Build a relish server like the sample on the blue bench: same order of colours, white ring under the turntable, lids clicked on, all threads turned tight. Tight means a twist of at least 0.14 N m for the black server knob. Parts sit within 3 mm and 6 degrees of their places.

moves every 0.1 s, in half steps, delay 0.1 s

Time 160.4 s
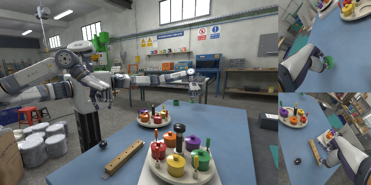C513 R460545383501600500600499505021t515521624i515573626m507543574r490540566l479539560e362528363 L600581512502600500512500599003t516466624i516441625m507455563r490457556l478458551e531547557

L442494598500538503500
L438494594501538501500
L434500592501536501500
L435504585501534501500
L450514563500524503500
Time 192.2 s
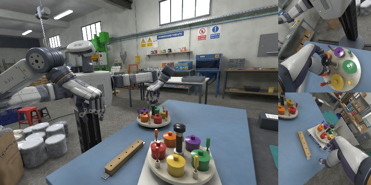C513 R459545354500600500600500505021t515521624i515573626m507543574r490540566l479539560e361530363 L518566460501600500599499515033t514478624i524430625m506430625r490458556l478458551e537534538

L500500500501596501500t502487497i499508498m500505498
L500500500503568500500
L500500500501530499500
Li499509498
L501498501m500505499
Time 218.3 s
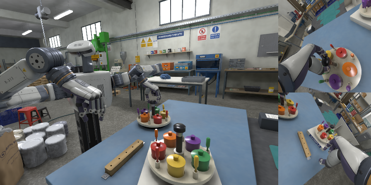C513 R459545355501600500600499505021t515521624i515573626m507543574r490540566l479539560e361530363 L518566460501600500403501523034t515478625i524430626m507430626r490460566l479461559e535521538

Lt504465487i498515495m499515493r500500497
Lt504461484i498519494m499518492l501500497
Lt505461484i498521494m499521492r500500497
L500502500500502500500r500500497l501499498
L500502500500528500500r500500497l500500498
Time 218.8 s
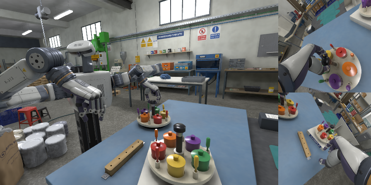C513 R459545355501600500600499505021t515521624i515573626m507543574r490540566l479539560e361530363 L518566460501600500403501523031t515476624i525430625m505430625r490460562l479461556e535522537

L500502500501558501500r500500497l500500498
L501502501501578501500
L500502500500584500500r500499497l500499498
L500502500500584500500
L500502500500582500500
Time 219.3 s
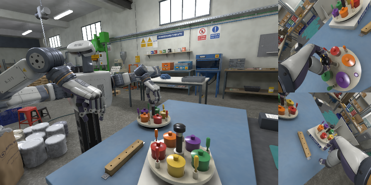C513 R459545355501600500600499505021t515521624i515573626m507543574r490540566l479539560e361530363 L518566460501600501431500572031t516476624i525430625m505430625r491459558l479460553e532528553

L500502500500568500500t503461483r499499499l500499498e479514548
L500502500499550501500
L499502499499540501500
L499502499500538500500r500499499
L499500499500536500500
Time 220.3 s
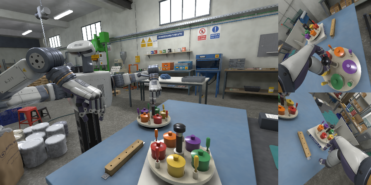C513 R459545355501600500600499505021t515521624i515573626m507543574r490540566l479539560e361530363 L518566460501600500508500600031t515476624i524430625m505430625r490458556l478459551e528533564

L499502499501536501500
L497502500503536500500
L497500500501538499500
L497500500500536500500
L497500500501528501500t501460483i497521493m501519492r500499499e506492489
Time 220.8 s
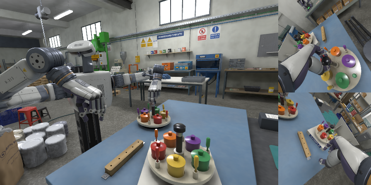C513 R459545355500600500600500505021t515521624i515573626m507543574r490540566l479539560e361530363 L518566460501600500540500591030t517476624i524430625m505431625r490458556l478459551e529533561

L497502500501520501500
L497502500501514499500
L496500501501514499500
L500500500500498500500
hold
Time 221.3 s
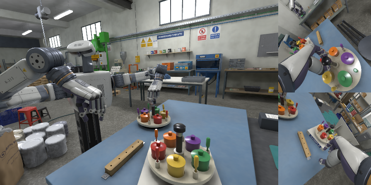C513 R459545354500600500600500505021t515521624i515573626m507543574r490540566l479539560e361530363 L518566459501600500554499584031t517477625i524430625m506431625r490457556l478459551e530532558

hold
hold
Lt500460483
L500500500500502500500
L500500500500510500500
L500500500500516500500
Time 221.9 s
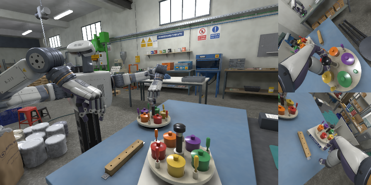C513 R459545355501600500600499505021t515521624i515573626m507543574r490540566l479539560e361530363 L518566460501600500551500586031t516476624i524430625m506431625r490457556l478459551e530532559

L499500499500520500500
L500500500500518500500
L500500500500514500500
L500500500500510500500t498460483i497521494m500518493
L499500501500508500500
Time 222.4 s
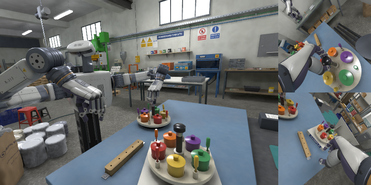C513 R459545355500600500600500505021t515521624i515573626m507543574r490540566l479539560e361530363 L519566459501600499562500578031t518476625i524430625m506431625r490457556l478459551e531532556

L500500500500498500500
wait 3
Lt496460483m500518492
Lt497477493i499512497m500510496
L500498500t500498500i500501500m500501500
Lt500502500i500498500m500498500
Lt500504500i500496500m500496500
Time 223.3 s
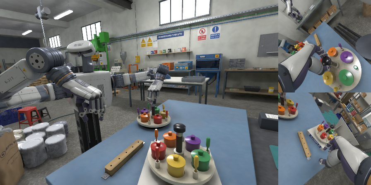C513 R459545355501600500600499505021t515521624i515573626m507543574r490540566l479539560e361530363 L519566460501600499562500579032t517477625i523429626m506430625r490457556l478459551e531532557

Lt499509499i500491500m500491500r500501502l500501501
Lt498513499i500487500m500486500r500502504l500501503
L500488500t498508500i500494500m500492500l501502507
L500464500t498503500r500501506
L508444500500496500500t499499501m500501500l500500503
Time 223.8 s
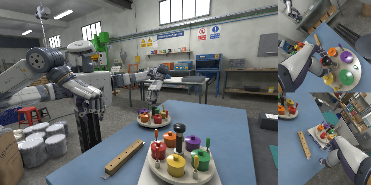C513 R459545355501600500600499505021t515521624i515573626m507543574r490540566l479539560e361530363 L519565460501600499562500578057t516490624i523417626m506417626r490459559l478460554e531532556

L525440503500490500500t499498500m500501500r500500504l500500502
L551450509500482500500l500500502
L578468514500478500500r500500502
L597480517501476501500
L607484519501474501500r500501501e499494501
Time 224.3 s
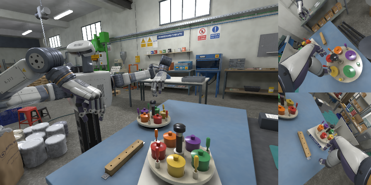C513 R459545355501600500600499505021t515521624i515573626m507543574r490540566l479539560e361530363 L528552461501600499553500585054t515488624i523418626m506418626r490459565l479461559e531530556

L604486516500474500500e500492497
L606486517501476499500r500500501e502492493
L603488517501476499500
L604488519500474500500
L604488519500474500500
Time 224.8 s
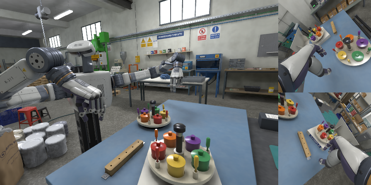C513 R459545355501600500600499505021t515521624i515573626m507543574r490540566l479539560e361530363 L556548466500600500533500595054t515488624i523418626m506418626r490460566l479461559e531528555

L600488517501476499500
L587488513500480497500
L562492509500486497500
L538494505
L523496503
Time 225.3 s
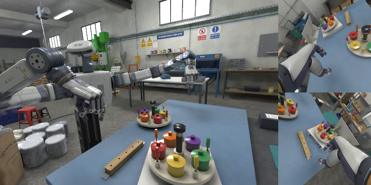C513 R459545355500600500600500505021t515521624i515573626m507543574r490540566l479539560e361530363 L580545470500600500514500599054t515488624i523418626m506418626r490460566l479461559e534526547

L511498500500500500500
hold
hold
hold
hold
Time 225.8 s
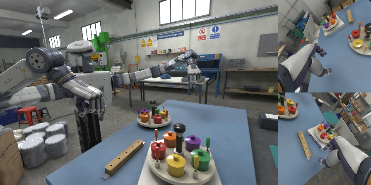C513 R459545355500600500600499505021t515521624i515573626m507543574r490540566l479539560e361530363 L583545470500600500513500599054t515488624i523418626m506418626r490460566l479461559e534526545

hold
hold
hold
hold
hold
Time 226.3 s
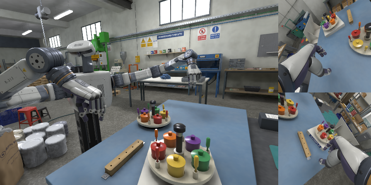C513 R459545355501600500600499505021t515521624i515573626m507543574r490540566l479539560e361530363 L583545470500600500513500599054t515488624i523418626m506418626r490460566l479461559e534526545

done
